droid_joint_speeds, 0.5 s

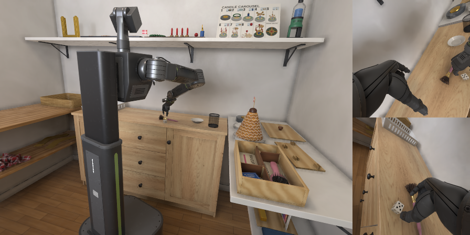R joints 85 16 -115 86 76 -27 16, 510 63 55, -1 0 -100, 44 90 -1, 29, tips 13 11 104, 13 68 105, 5 37 62, -8 34 55, -18 33 50. L joints 118 64 -112 123 70 -64 59, 499 223 280, 0 0 -100, -99 11 0, 61, tips 13 10 103, 13 -89 104, 5 -37 62, -8 -34 55, -18 -33 50. Torso joints 766. Base. Camera -596 -769 422, 80 53 -27, 56 -83 4

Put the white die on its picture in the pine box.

[-0.16, -0.05, -0.03, -0.14, -0.13, 0.10, 0.01, 0.63, 0.000, 0.000, 0.000, 0.000, 0.000, 0.000, 0.000, 0.000, 0.000, 0.000, 0.000, 0.000, 0.000, 0.000, 0.000, -0.01, 0.00, -0.01, 0.00, -0.01, 0.01, 0.01, 0.26, 0.000, 0.000, 0.000, 0.000, 0.000, 0.000, 0.000, 0.000, 0.000, 0.000, 0.000, 0.000, 0.000, 0.000, 0.000, 0.004, 0.000, 0.000, 0.000]
